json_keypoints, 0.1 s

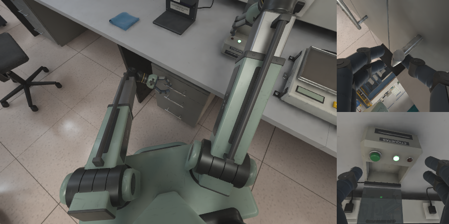R 493 -424 417, 39 -23 -89, 50 87 0, 90, tips 0 -54 146, 12 53 147, -12 53 147. L 573 -116 25, -28 -87 -41, 50 -50 71, 23, tips 0 20 145, 12 -20 146, -12 -20 146. Camera 22 -12 786, 44 -8 -89, -18 -98 0
{"right": {"points": [446.0, -396.2, 524.1, 465.4, -471.3, 417.3, 520.4, -376.1, 416.9], "thumb": [0.0, -53.9, 146.0], "index": [11.5, 53.1, 146.7], "middle": [-11.5, 53.1, 146.7]}, "left": {"points": [606.7, -12.0, 74.7, 583.8, -126.7, 40.3, 562.4, -105.2, 9.7], "thumb": [0.0, 20.4, 145.5], "index": [11.5, -19.9, 146.4], "middle": [-11.5, -19.9, 146.4]}}

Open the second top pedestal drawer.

{"right": {"points": [446.1, -396.0, 524.0, 465.3, -471.2, 417.1, 520.5, -375.7, 416.8], "thumb": [0.0, -54.2, 146.0], "index": [11.5, 53.5, 146.6], "middle": [-11.5, 53.5, 146.6]}, "left": {"points": [605.1, -20.0, 72.9, 580.4, -132.7, 35.5, 563.0, -115.3, 10.9], "thumb": [0.0, 15.4, 145.5], "index": [11.5, -16.1, 146.4], "middle": [-11.5, -16.1, 146.4]}}
